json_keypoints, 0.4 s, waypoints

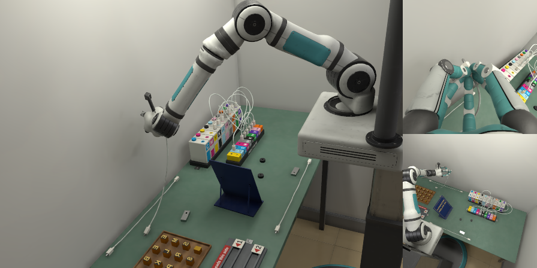R 732 137 1151, 68 -64 -36, -67 -34 -66, 5, tips 0 -10 141, 12 -5 149, 9 7 143, -8 7 143, -11 -4 149. Base. Camera -82 1171 1775, 45 -76 -48, -88 -46 -10
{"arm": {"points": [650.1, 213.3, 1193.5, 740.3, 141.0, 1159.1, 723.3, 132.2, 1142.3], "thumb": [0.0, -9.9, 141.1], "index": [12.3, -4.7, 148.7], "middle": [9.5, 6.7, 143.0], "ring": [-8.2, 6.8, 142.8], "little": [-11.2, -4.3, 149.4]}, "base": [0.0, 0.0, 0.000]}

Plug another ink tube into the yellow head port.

{"arm": {"points": [639.5, 209.8, 1230.9, 739.3, 147.9, 1204.6, 727.2, 136.1, 1193.9], "thumb": [0.0, -6.0, 139.0], "index": [-12.2, 4.2, 132.3], "middle": [-0.4, -1.0, 136.0], "ring": [0.8, -1.4, 135.8], "little": [13.8, 5.4, 130.9]}}
